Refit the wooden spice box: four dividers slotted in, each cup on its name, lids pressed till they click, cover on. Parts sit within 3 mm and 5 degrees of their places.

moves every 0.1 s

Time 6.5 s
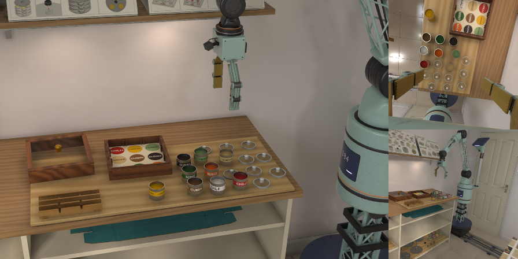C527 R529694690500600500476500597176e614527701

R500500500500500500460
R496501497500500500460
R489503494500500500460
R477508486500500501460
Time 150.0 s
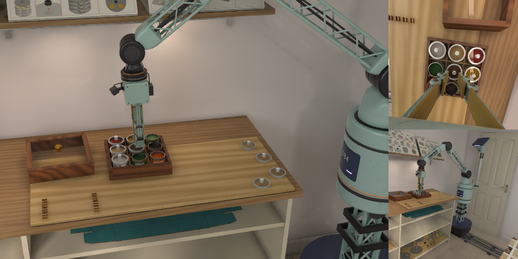C527 R455732687504600501479500598032e546581696

R552490503500500499500
R566496504500500498500
R570500504
R573505504501501496500
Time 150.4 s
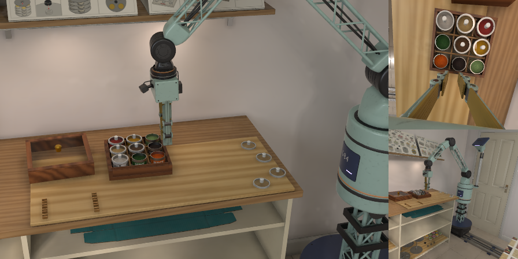C527 R482732689504600501479500598032e560565697

R573504504
R572504504501500495500
R573504505
R572504504500500495500
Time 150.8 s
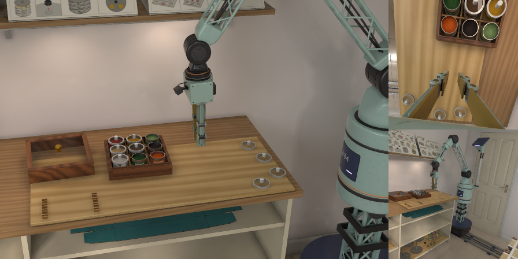C527 R512733691505600502479500598032e572553697

R572505504500500495500
R572504504501500495500
R573504504501500495500
R572504504501500495500
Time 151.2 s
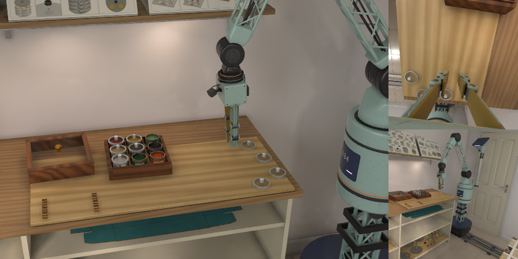C527 R542735693508600502479500598032e583545697

R570505504500500495500
R563507503
R552508503500500496500
R535509502
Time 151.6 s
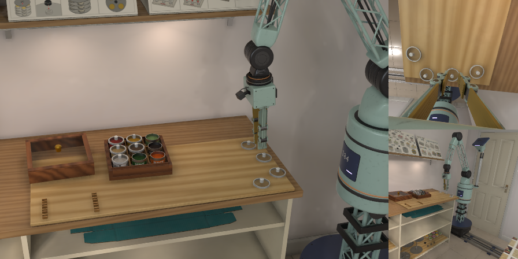C527 R566738695510599502479500598032e589540697

R520509502
R508506501
hold
hold
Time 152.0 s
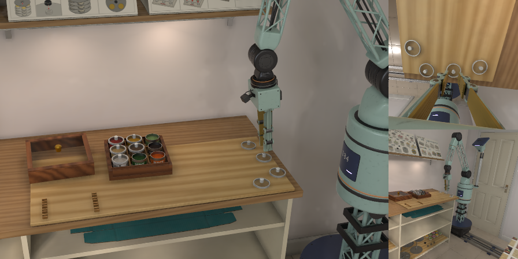C527 R569740695512599502479500598032e588542697

hold
hold
R500509500
R500518500
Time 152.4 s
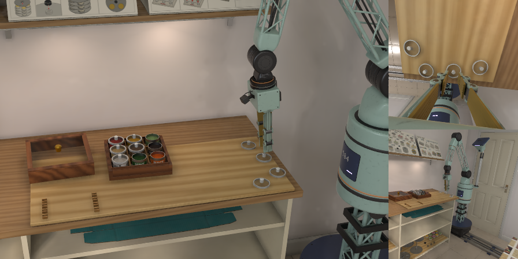C527 R569742695513599502479500598032e586543697

R499522500
R500517500500500500468
R500510500
hold
